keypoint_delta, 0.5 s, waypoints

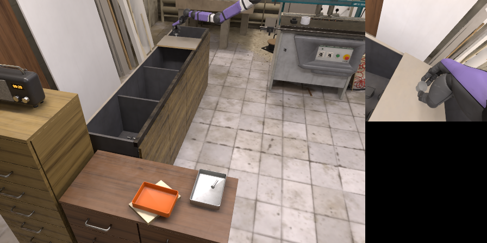R -69 957 2657, 0 100 0, -85 0 53, 22, tips 15 26 122, 24 65 123, 6 62 123, -8 29 64, -17 31 56. Base. Camera 1072, -1 60 80, 100 1 0

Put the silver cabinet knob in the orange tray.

R499500500488499508513499492t501509498i499495499m500496499r500500499l501500501 B502581500
